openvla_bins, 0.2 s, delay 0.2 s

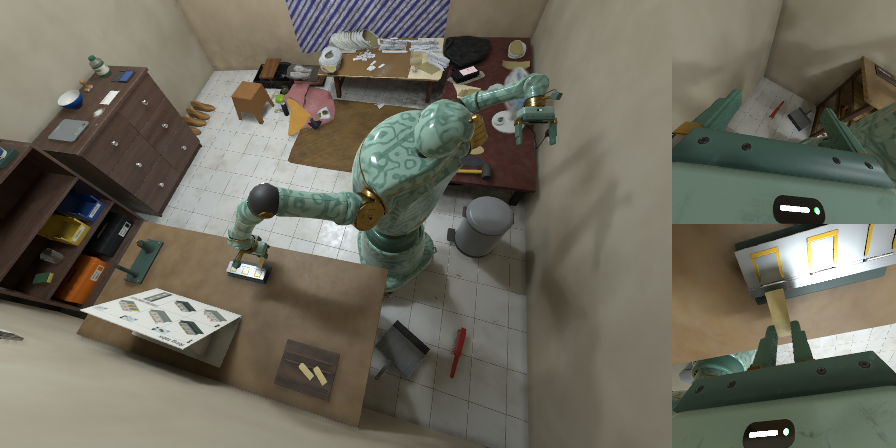R -301 127 1221, 15 40 90, -96 -16 23, 20. L 731 -301 1093, 1 100 -3, -100 1 0, 110. Base. Camera 1141, -14 -46 -87

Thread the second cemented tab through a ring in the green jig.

127 131 128 128 128 128 36 128 128 128 128 128 128 255 128 128 128
